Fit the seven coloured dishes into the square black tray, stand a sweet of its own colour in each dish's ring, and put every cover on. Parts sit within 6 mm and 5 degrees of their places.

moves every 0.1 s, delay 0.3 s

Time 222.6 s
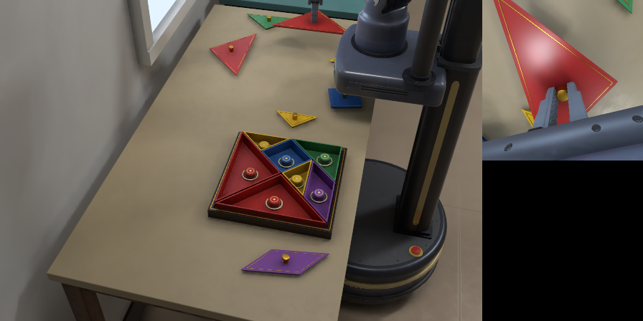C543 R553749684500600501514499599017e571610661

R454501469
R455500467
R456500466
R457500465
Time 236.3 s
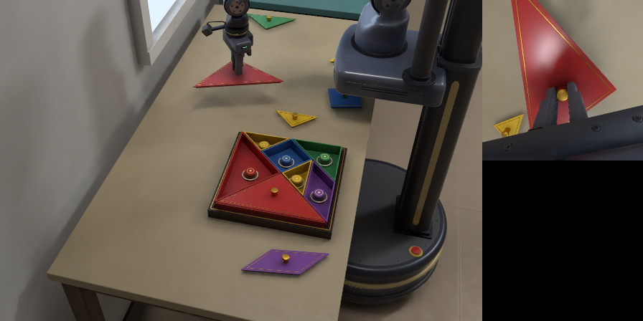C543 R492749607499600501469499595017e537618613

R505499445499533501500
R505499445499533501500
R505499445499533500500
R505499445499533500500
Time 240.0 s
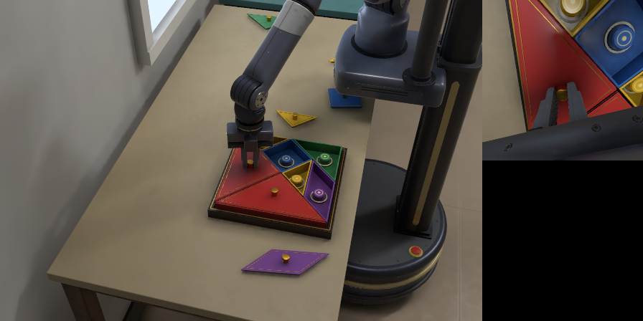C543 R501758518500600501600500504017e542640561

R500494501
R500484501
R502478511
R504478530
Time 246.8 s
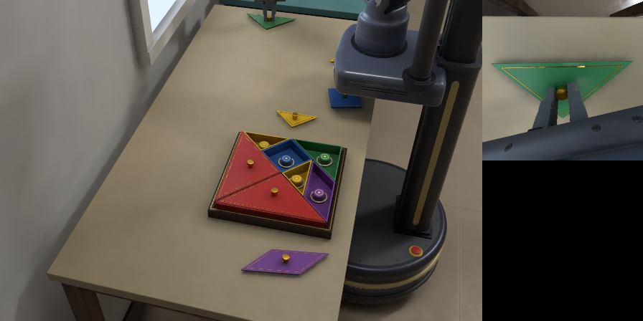C543 R520768720500600500600500503017e550640680

R500493500
R500485500
R501469499
R501456495500498500500
R501453483500491500500
R500459470500484500500
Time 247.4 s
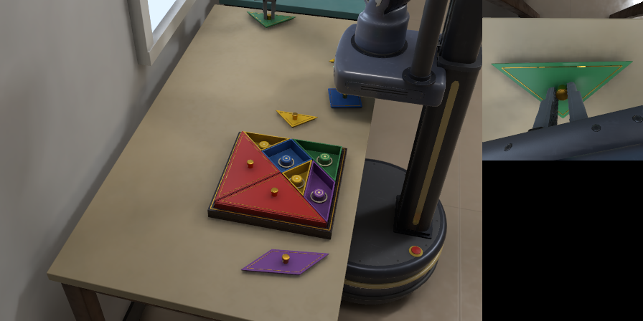C543 R519765720500600500600500503016e550638679

R500472457500477500500
R501484449499472500500
R501494447499470500500
R501498446500469500500
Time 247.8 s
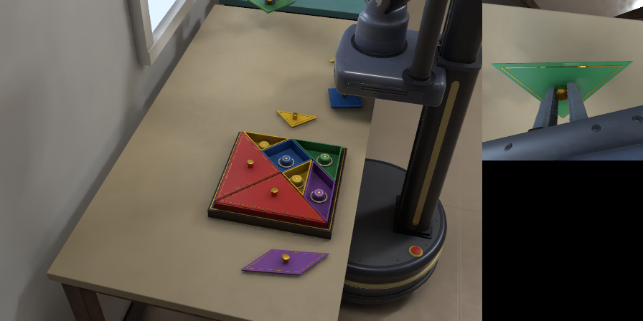C543 R519747714500600501599500515016e555624669

R500500444500469500500
R500499445500470500500
R500499446499470500500
R501500445499470500500
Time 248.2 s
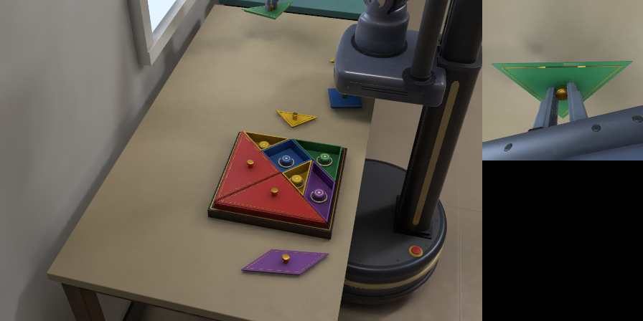C543 R520743691500600501582500557016e556615656

R501500445499470500500
R500499446500470500500
R500499446500470500500
R500500445499469500500
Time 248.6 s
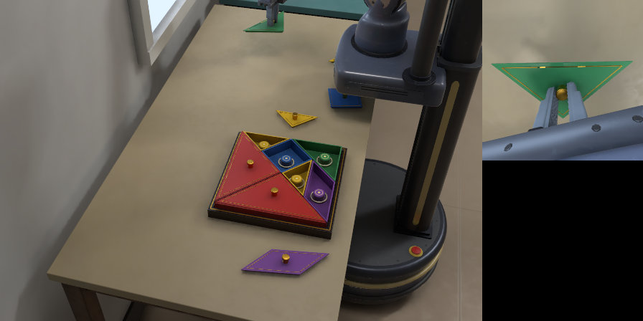C543 R520743667499600501549500587016e555610644

R501500445499469500500
R500499446499470500500
R500499446499470500500
R500500446500470500500
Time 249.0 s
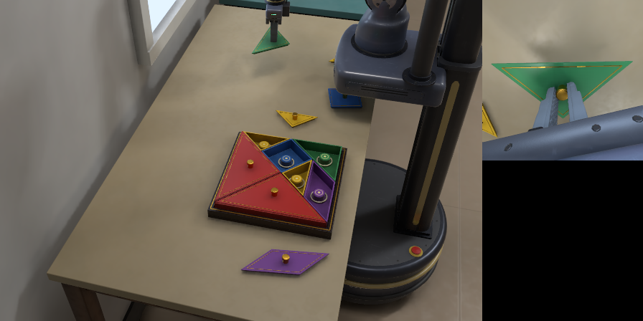C543 R521743643500600501505499600016e554607632

R500501447500471500500
R499502449499472500500
R499506457499476500500
R499508467499482500500
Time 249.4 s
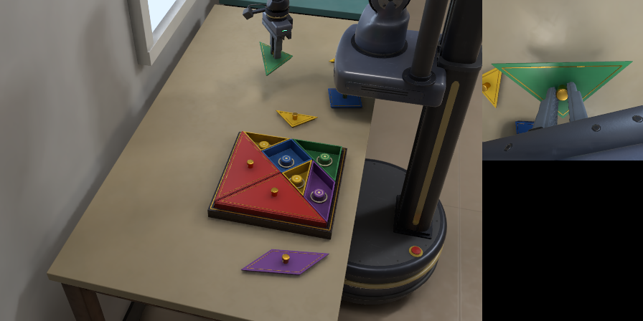C543 R521743619499600501460499592016e554606618

R500506482499490500500
R500502495
hold
hold
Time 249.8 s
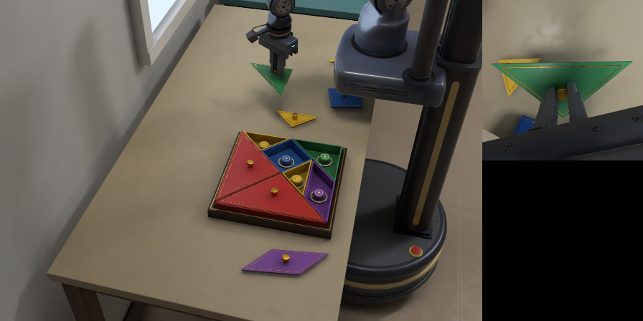C543 R521745600499600501430499571016e552608607

hold
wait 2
R500500502
hold
hold
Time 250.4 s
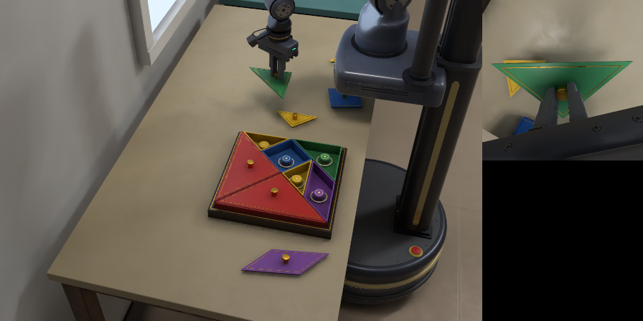C543 R521746599499600500428500569016e551608606

hold
B498502500
B493509500
R501499500 B486518500
B479527499
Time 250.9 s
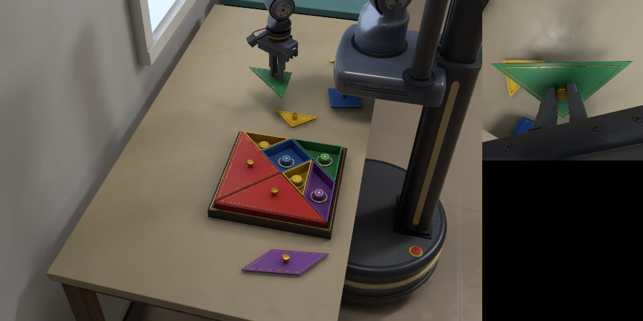C543 R521746599499600500428500570016e551608607

B472535499
B467542499
B463546499
B461550499
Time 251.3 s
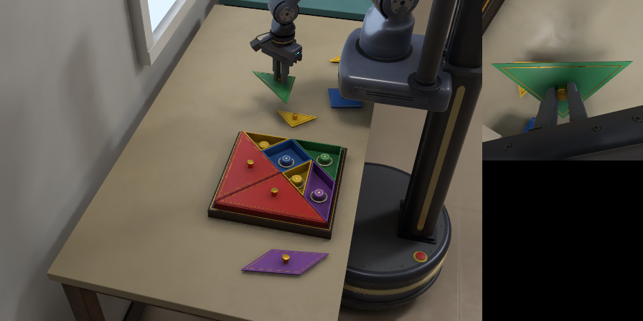C543 R524746592499600500428500570016e555608599

B460551499
B460551499
B462548499
B465545500
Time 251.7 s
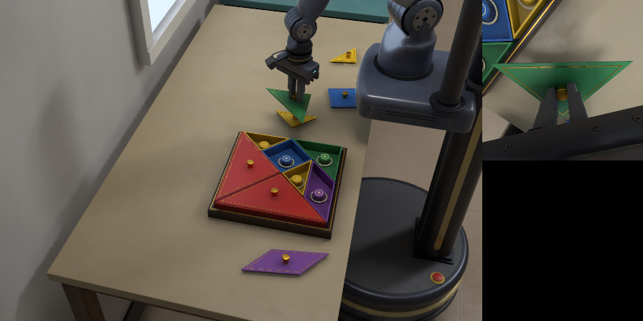C543 R534746569499600500428500570016e565608576

B469539500
B475532499
B481523499
B488514500
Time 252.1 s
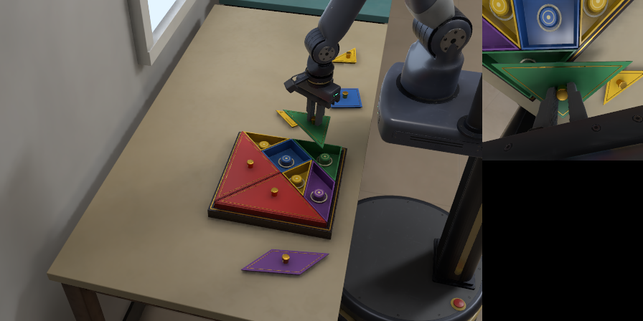C543 R545746544499600500429499570016e575608551

hold
hold
R500503501 B500500500
R500517500
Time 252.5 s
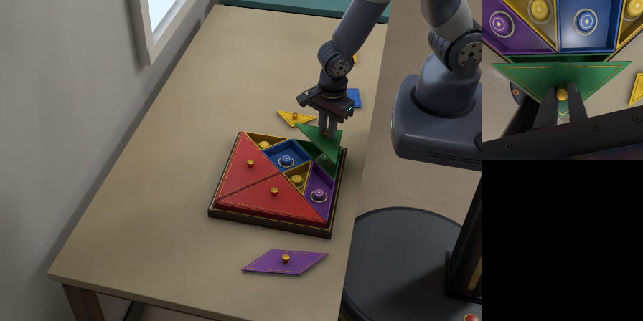C543 R551746531499600500429499570016e581608539

R500529499
R500527500499499500500
R501517501
R501509501500500501500
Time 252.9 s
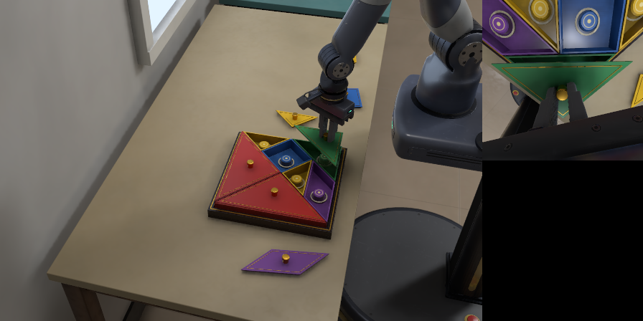C543 R551749531499600500429500570016e578610538

R501506501
hold
hold
R501501501500500500510
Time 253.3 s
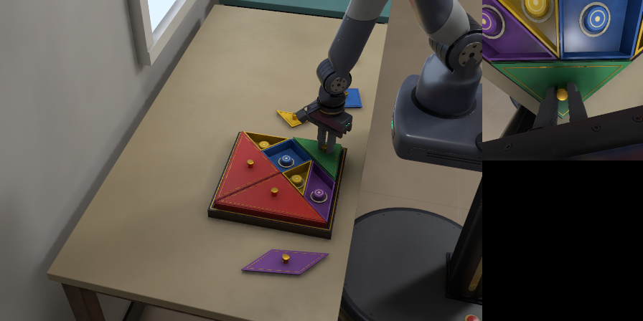C543 R550758531499600499428500570016e569616536

R501501501500500500509
hold
hold
R501497500
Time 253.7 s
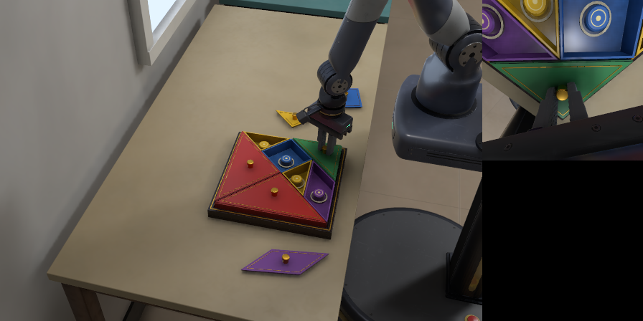C543 R551759531499600499428499570021e569617536

R501489500
R501481504
R506479520
R511482538500501500511
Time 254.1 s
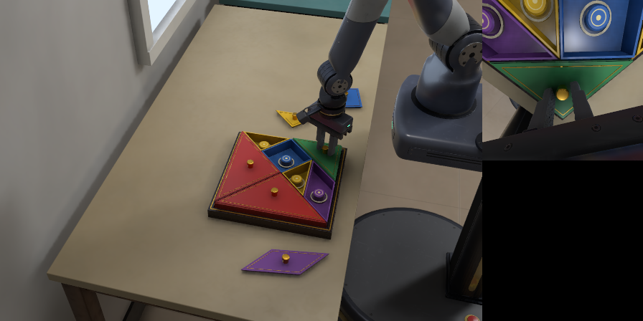C543 R551758531499600500428500570025e569617536

R514489549
R515495552
R515498553500501500500
R515500553
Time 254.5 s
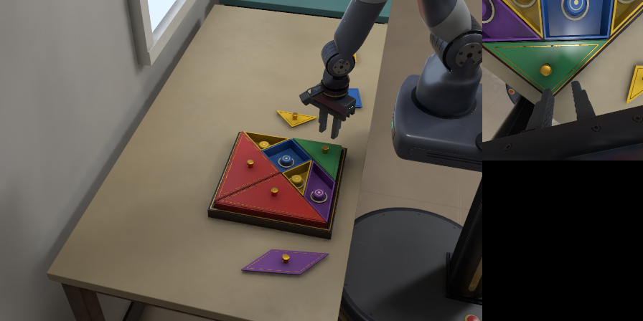C543 R553750542499600499429500570033e577610543

R515500553
R515500553501501499500
R515500554
R515500554501501500500
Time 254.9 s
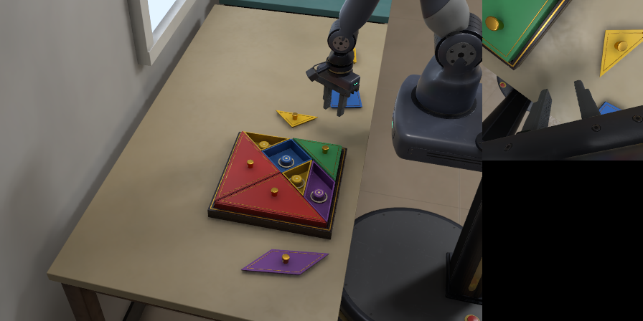C543 R559749565499600499430500571036e580609559

R515500554
R515500554501501500500
R515501553
R515501554501501499500
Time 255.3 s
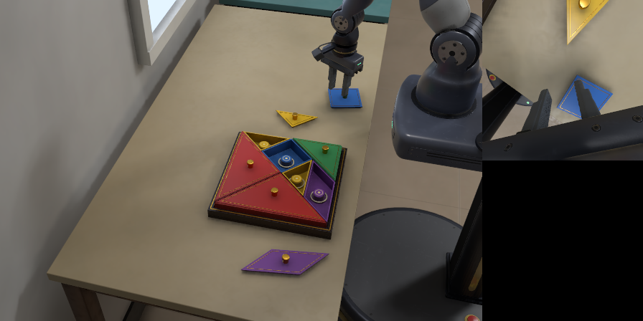C543 R565749588499600499431500572036e585609574

R514500554
R514500553
R514500553501501500500
R515500553
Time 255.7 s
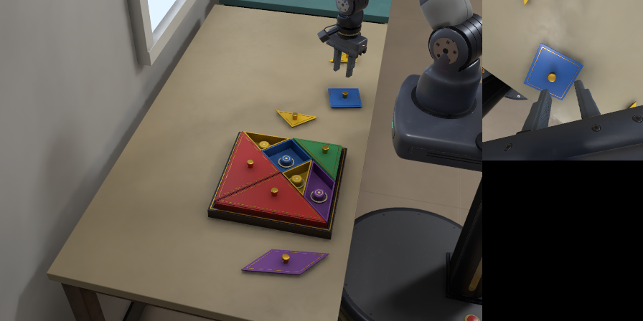C543 R571749611499600499432500573036e592611587

R515500553500501500500
R514502552
R514506551501501500500
R513512548
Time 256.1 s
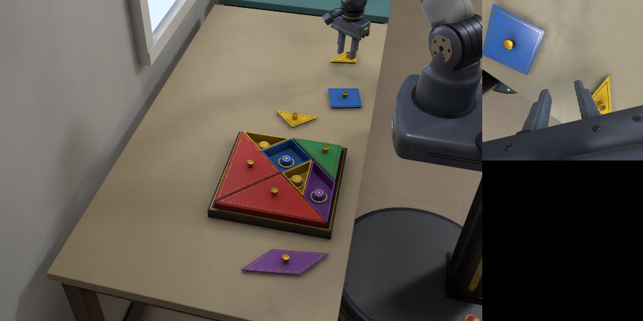C543 R577749634499600499432500574036e597616598

R510520535
R506524520500501499500
R502516509
R501505502501500500500
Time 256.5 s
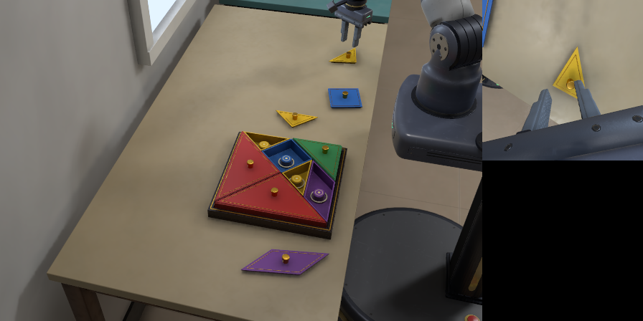C543 R582753656499600499433500575036e601624610

hold
hold
hold
hold
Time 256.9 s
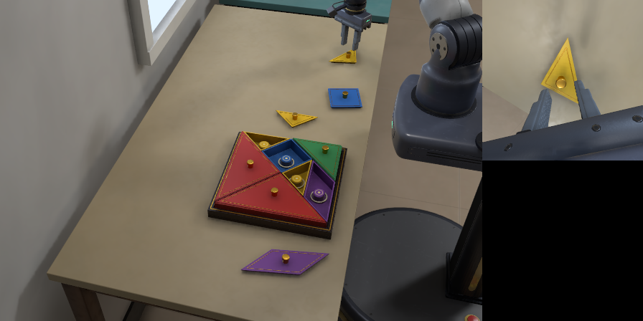C543 R583759659499600500434500575036e601630615

hold
R500500498
hold
R500499499
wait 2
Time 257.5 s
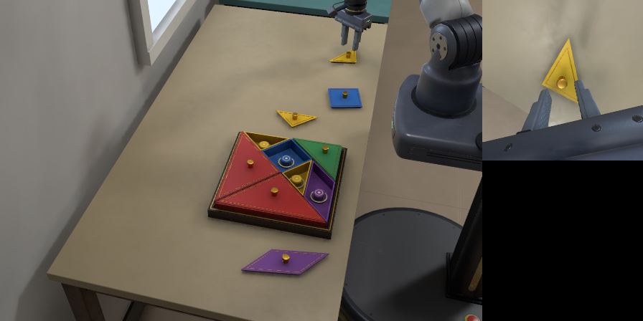C543 R583759659499600500434500575036e601630615

R500508499
R500517499
R500519500
R500515500
R500510499
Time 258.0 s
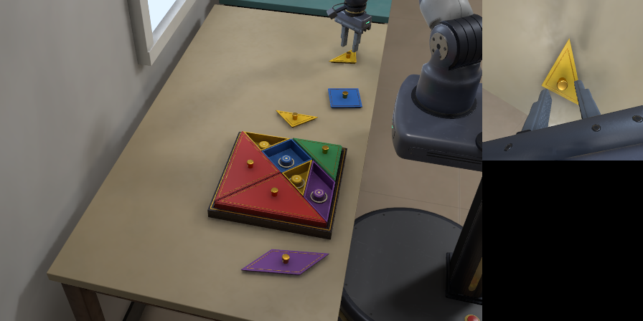C543 R583761659499600500434500575036e601630616

R500506499
hold
hold
R500499500500500500464
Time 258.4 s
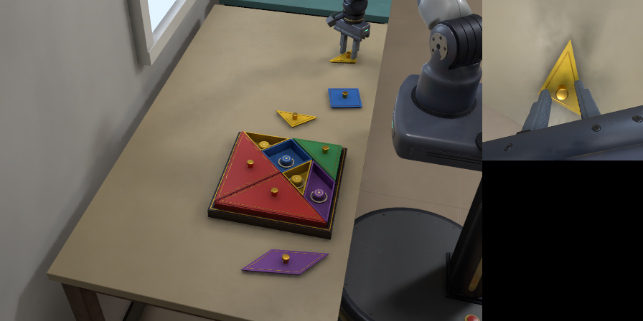C543 R583767659499600500434500575036e599635619

hold
hold
hold
hold
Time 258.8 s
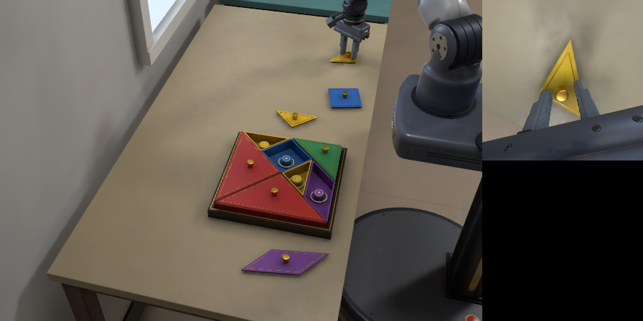C543 R583768659499600500434500575030e599636619

hold
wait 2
R501494499
R500486499
R499470497500502500500
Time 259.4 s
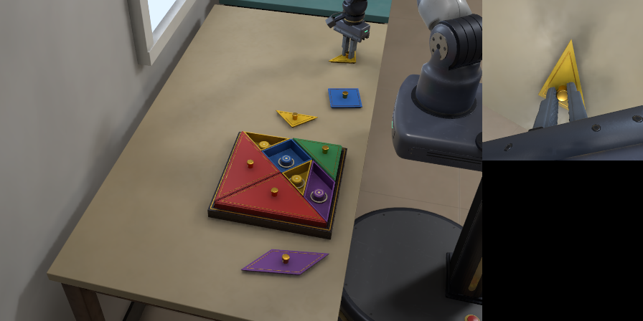C543 R583768659499600500434500575016e599636619

R497457492500504500500
R493457478500510500500
R488466465500516500500
R484479455500521500500
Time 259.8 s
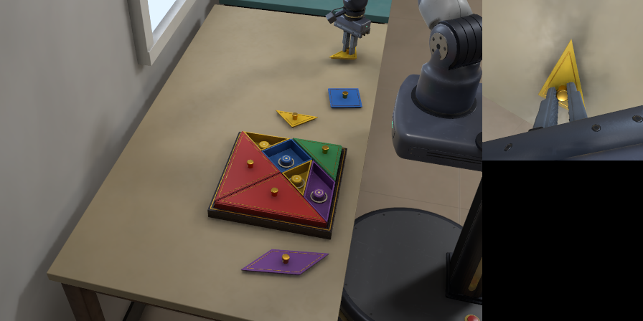C543 R583761659499600500434500576016e600631616

R482490451500524500500
R481497449500525500500
R481499449499525501500
R481499449499525501500
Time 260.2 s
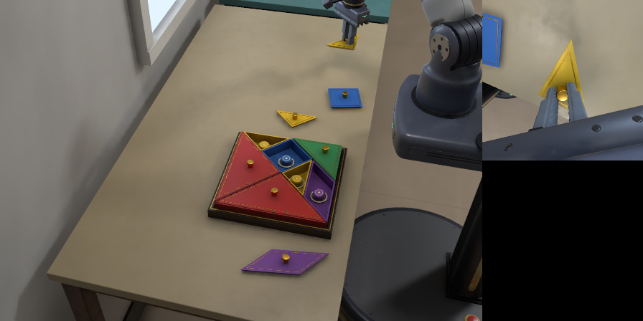C543 R578747645499600500452499588016e600618602

R481500448499525500500
R481500449500525500500
R481500449500525501500
R482500449499525501500
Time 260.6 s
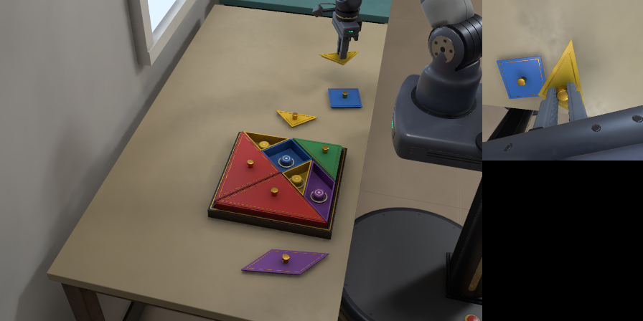C543 R570746623499600501488499599016e595612591

R482499449499525500500
R481499450500525500500
R481500450500525500500
R481500450499525501500
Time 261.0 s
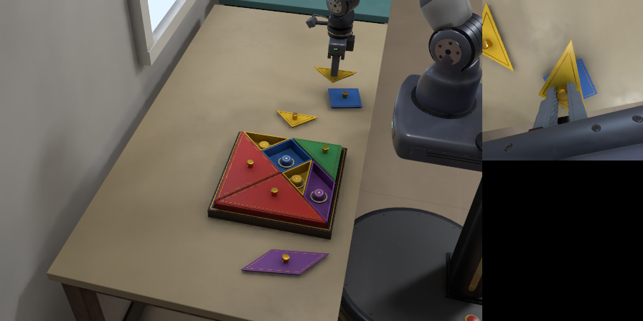C543 R562746601499600501525499597016e589609579

R481500450499525501500
R480500449499525501500
R480500449499525501500
R480499450499525500500
